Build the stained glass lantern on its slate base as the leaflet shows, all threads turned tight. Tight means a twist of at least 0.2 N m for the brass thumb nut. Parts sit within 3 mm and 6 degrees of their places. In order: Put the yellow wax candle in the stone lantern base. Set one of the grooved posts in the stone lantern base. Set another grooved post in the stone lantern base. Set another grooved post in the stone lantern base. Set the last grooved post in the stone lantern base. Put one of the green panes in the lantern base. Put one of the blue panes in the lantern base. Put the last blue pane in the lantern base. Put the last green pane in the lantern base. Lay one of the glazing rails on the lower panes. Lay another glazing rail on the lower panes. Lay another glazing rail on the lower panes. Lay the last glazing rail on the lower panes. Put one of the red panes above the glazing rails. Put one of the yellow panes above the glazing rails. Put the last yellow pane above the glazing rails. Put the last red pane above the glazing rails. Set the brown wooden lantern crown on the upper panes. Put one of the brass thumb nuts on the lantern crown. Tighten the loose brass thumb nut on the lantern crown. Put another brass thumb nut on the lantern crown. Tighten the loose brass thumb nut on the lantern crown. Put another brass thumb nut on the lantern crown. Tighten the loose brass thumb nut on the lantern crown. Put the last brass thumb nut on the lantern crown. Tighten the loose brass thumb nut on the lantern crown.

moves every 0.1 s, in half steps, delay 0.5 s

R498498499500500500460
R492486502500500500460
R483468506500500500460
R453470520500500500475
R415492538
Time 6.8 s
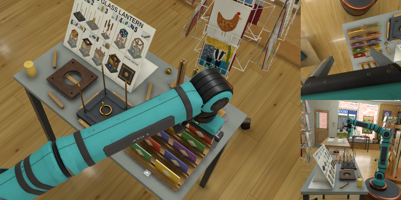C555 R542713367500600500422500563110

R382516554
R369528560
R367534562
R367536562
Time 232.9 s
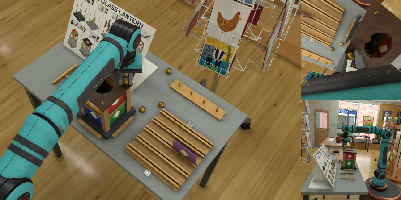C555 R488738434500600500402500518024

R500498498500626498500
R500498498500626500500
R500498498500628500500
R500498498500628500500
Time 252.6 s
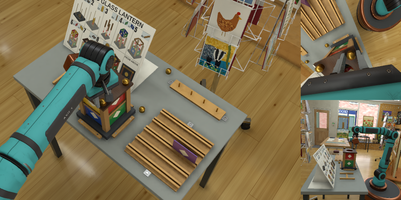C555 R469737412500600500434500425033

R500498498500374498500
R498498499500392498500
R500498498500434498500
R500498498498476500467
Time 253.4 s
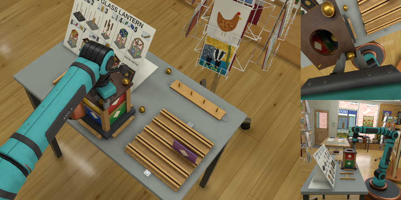C555 R469737412500600501575500433033

hold
R500498498500544500500
R500498498500590500500
R500498498500622500500
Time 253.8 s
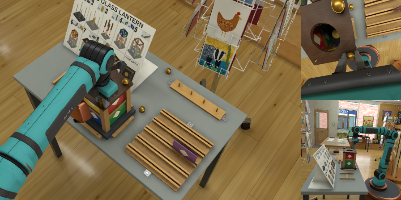C555 R469737412500600500578500437025

R500498498500628500500
R500498498500628500500
R500498498500628500500
R500498498500626500500
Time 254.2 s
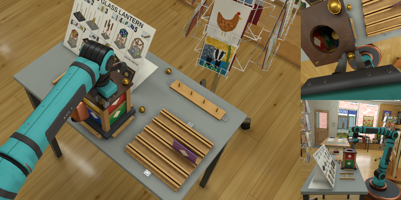C555 R469737412500600500560500420025

R500498498500626500500
R500498498500628500500
R500498498500628500500
R500498498500628500500
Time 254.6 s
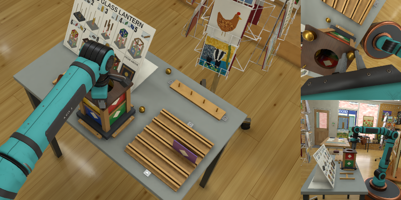C555 R469737412500600500483500402025

R500498498500626500500
R500498498500628500500
R500498498500628500500
R498498499500628500500
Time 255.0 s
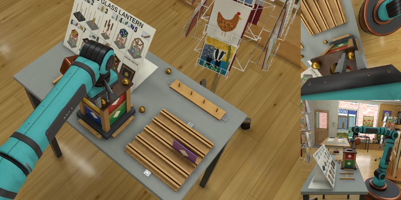C555 R469738412500600500416500445025

R498498499500626498500
R498498499500626498500
R500498498500628500500
R500498498500628500500
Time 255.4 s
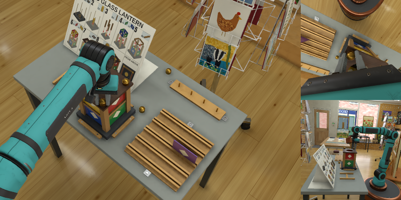C555 R469738412499600500403500523025

R500498498500628500500
R498498499500626498500
R498498499500628498500
R498498499500628500500
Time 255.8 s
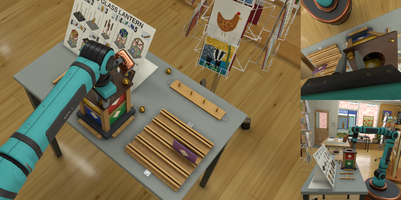C555 R469738412500600500450500587025

R498498499500628500500
R498498499500626502500
R498498499500626502500
R498498499500628502500
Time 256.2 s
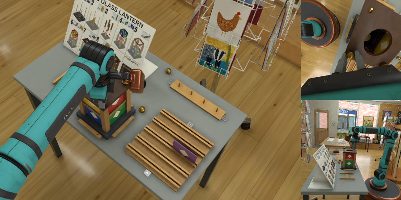C555 R469738412500600500529500596025

R498498499500628500500
R498498499500608500500
R498498499500564502500
R500498498500524502510
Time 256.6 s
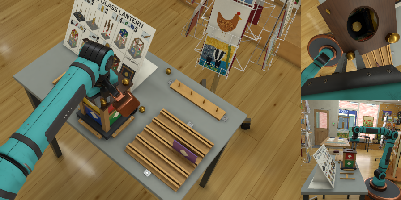C555 R469738412500600501589500545025

R500498498500504502508
hold
hold
hold
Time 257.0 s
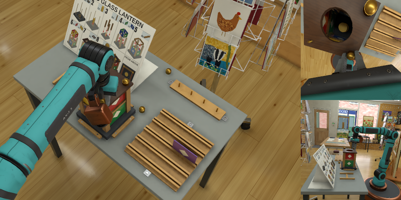C555 R469738412501600500598499479025

hold
R498498499500454500500
R498498499500408500500
R498498499500376498500
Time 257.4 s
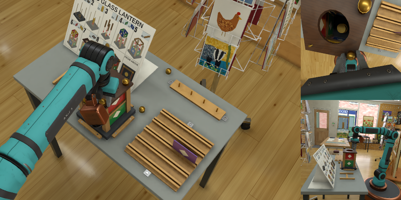C555 R469738412500600500597500477033

R500498498500372498500
R500498498500372500500
R500498498500374500500
R500498498502374500500
R500498498502372500500
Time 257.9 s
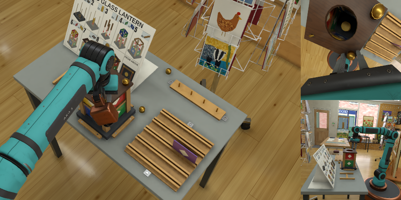C555 R469738412500600500598500522033

R500498498502372500500
R500498498500372500500
R498498499500374500500
R498498499500374500500
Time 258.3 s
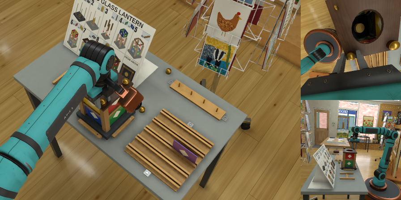C555 R469738412500600500551500586033

R500498498502374500500
R500498498502372500500
R500498498502372500500
R500498498500372500500
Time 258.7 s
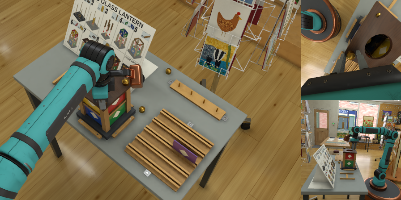C555 R469738412500600499472500596033

R500498498500374500500
R500498498500374502500
R500498498500372502500
R500498498500372500500
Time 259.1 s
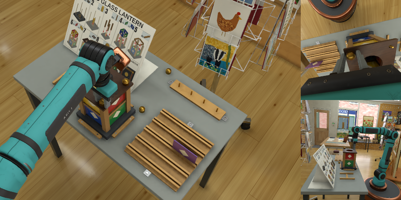C555 R469738412500600500411500546033

R500498498500372500500
R500498498500374500500
R500498498500374500500
R500498498500372500500
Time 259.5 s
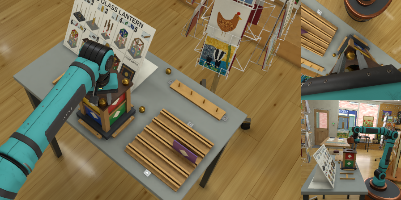C555 R469738412500600500406500467033

R498496499498372500500
R498498499498372500500
R498498499500374500500
R500498498500374500500
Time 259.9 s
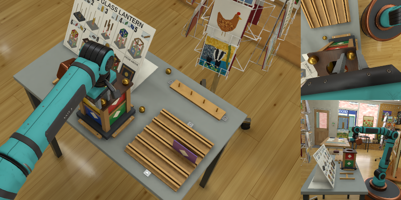C555 R469738412500600501459501409033

R500498498500394500500
R500498498500436498500
R500498498500474498467
hold
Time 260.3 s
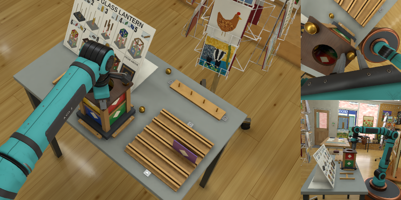C555 R469738412500600500539500408033

hold
hold
hold
hold
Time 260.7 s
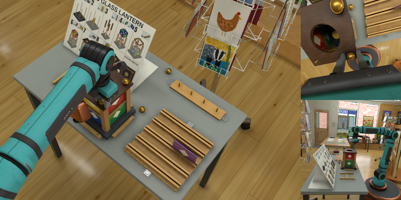C555 R469738412500600500578500437032

R500498498500546500500
R500498498500592500500
R500498498500624500500
R500498498500626500500
R500498498500626500500
R500498498500628500500
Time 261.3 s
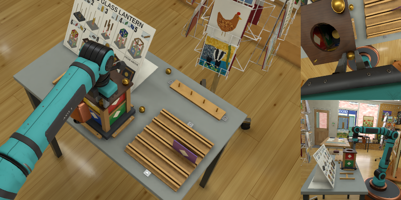C555 R469738412500600500577500437024

R500498498502628500500
R500498498502628500500
R500498498502626500500
R500498498502628500500
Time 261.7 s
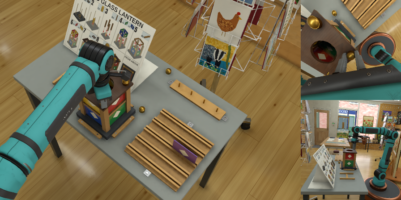C555 R469738412500600500513500401024

R500498498502628500500
R500498498502628500500
R500498498500626500500
R500498498500626500500
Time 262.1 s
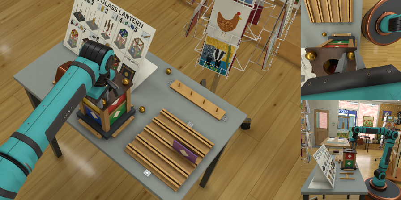C555 R469738412500600499437500422024

R500498498500628500500
R500498498500628498500
R500498498500628498500
R500498498500626498500
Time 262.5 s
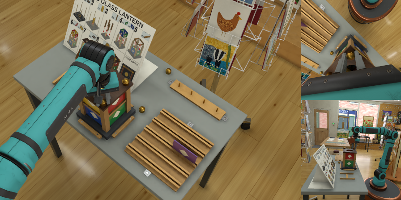C555 R469738412500600500400500493024

R500498498500626498500
R500498498500628498500
R500498498500628500500
R500498498500628500500
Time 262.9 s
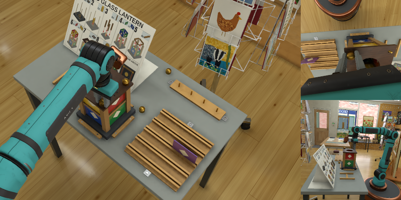C555 R469738412499600500426500568024

R498498499500626500500
R500498498498628500500
R500498498498628500500
R500498498498628500500
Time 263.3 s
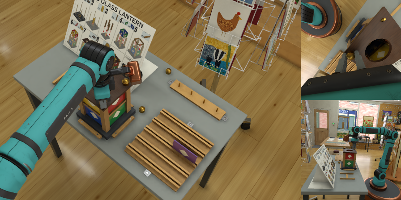C555 R469738412500600500499500600024

R500498498500626500500
R498498499500626500500
R498498499500606500500
R500498498500564500500
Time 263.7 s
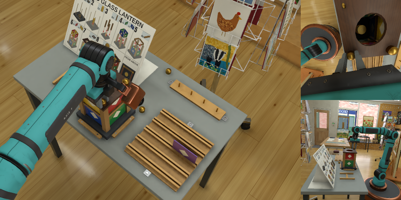C555 R469738412500600500572500569024

R500498498500526500510
R500498498500504500509
hold
hold
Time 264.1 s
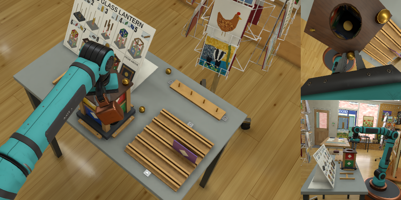C555 R469738412500600500600500496024

R498498499500500500500
hold
hold
hold
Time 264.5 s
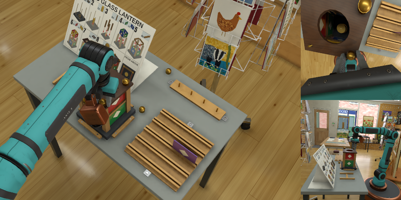C555 R469738412500600500597500477033

R500498498500454500500
R500498498500410500500
R500498498500378500500
R500498498500374500500
R500498498500372500500
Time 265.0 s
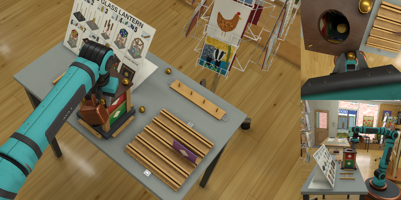C555 R469738412500600500597500477033

R500498498500372500500
R498498499500372500500
R498498499502372500500
R498498499502372500500
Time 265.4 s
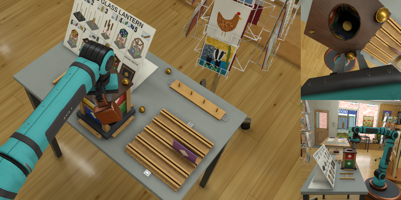C555 R469738412500600500595500531033

R500498498502372500500
R500498498500374500500
R500498498500374500500
R500498498502374500500
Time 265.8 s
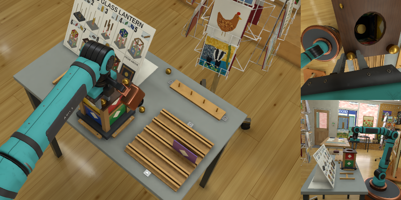C555 R469738412500600499542501591033

R500498498502372500500
R500498498502372500500
R500498498500372500500
R500498498500374500500
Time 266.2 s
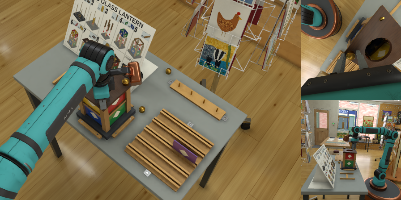C555 R469738412500600499463500593033

R500498498500374500500
R500498498500372502500
R500498498500372502500
R500498498500372500500
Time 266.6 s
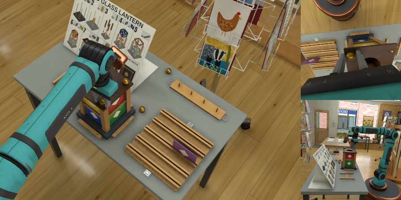C555 R469738412500600500407500536033

R500498498500374500500
R500498498500374500500
R500498498498374500500
R498498499500372500500
